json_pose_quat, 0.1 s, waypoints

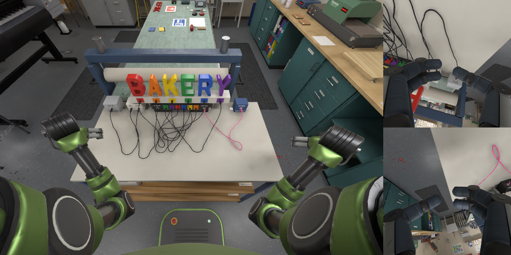R 423 -486 175, 49 11 -86, 11 98 19, 18, tips 0 -18 130, 12 17 130, -12 17 130. L 465 451 173, 44 -14 -89, -8 98 -19, 17, tips 0 18 130, 12 -17 130, -12 -16 130. Base. Head 0 55. Camera 105 0 760, 57 0 -82, 0 -100 0
{"right": {"position": [0.423, -0.486, 0.175], "rotation": [0.249, 0.076, 0.962, 0.079], "gripper": 0.018, "thumb": [0.000, -0.018, 0.130], "index": [0.012, 0.017, 0.130], "middle": [-0.012, 0.017, 0.130]}, "left": {"position": [0.465, 0.451, 0.173], "rotation": [0.221, -0.061, 0.970, -0.084], "gripper": 0.017, "thumb": [0.000, 0.018, 0.130], "index": [0.012, -0.017, 0.130], "middle": [-0.012, -0.016, 0.130]}, "base": [0.000, 0.000, 0.000], "head": [-0.001, 0.960]}

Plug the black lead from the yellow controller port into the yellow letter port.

{"right": {"rotation": [0.246, 0.076, 0.963, 0.079], "thumb": [0.000, -0.018, 0.129], "index": [0.012, 0.018, 0.130], "middle": [-0.012, 0.018, 0.130]}, "left": {"position": [0.434, 0.479, 0.174], "rotation": [0.222, -0.063, 0.970, -0.081]}, "base": [0.000, -0.001, 0.000]}
